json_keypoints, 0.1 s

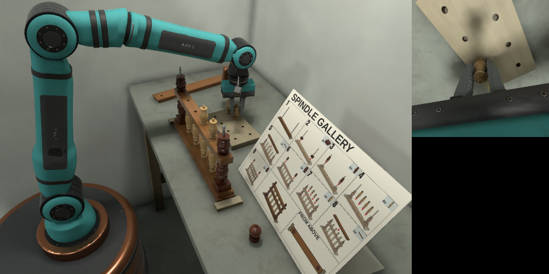R 710 99 58, 0 0 -100, -100 7 0, 23. Camera 413 -864 718, 15 78 -61, 98 -19 0
{"arm": {"points": [710.4, 99.2, 178.2, 732.0, 97.4, 58.2, 688.8, 100.6, 58.2]}}

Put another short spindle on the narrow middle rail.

{"arm": {"points": [703.3, 94.1, 220.9, 713.8, 93.0, 100.9, 692.6, 94.8, 100.9]}}
